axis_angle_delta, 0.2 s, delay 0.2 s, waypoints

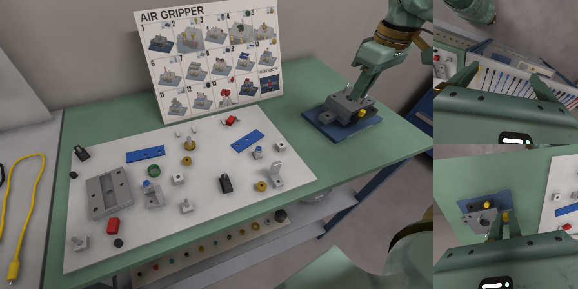R 375 -542 1007, 1 2 -100, -1 100 2, 13. L 268 411 1124, 0 0 -100, 0 100 0, 110. Base. Head -29 49. Camera 159 -37 1310, 58 -32 -75, -48 -88 0

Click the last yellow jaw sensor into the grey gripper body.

right position: -1.2 -8.5 0.0; rotation: -0.33 0.15 0.93 1.3; gripper: 0.0
left position: 0.0 0.0 0.0
base: 0.0 0.0 0.0
